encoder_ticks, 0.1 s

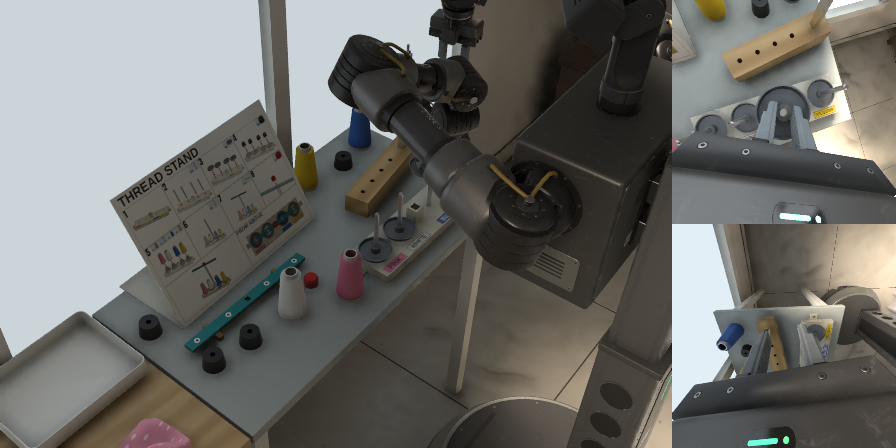R joints 120 37 -127 96 -70 21 -135, 550 -340 254, 0 0 -100, -99 -17 0, 38. L joints 103 -11 -109 110 -65 -23 -1, 445 -96 173, 40 -24 -88, -51 -86 0, 20. Torso joints 733. Camera -303 1138 1309, 46 -57 -68, -78 -63 0
3408,2473,608,3142,1252,2286,515,38,3218,1922,803,3302,1308,1781,2040,20,733

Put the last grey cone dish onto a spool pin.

3408,2472,608,3143,1252,2286,515,38,3204,1886,804,3238,1316,1791,2015,14,733
